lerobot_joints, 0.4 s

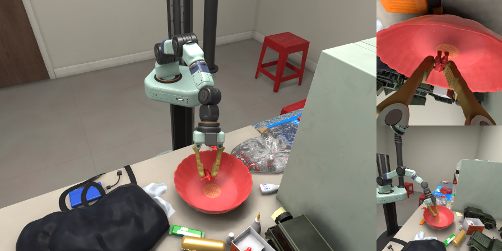R joints -42 54 69 -30 29 41, 464 292 808, 54 17 -82, -39 92 -7, 19. Torso joints 611. Camera 1006 422 1428, -74 -26 -62, -33 94 0
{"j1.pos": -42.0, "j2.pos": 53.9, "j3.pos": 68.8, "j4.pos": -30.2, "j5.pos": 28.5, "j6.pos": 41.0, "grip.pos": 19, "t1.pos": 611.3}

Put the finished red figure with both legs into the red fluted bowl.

{"j1.pos": -38.0, "j2.pos": 64.5, "j3.pos": 52.2, "j4.pos": -6.5, "j5.pos": 36.7, "j6.pos": 12.1, "grip.pos": 35, "t1.pos": 611.3}
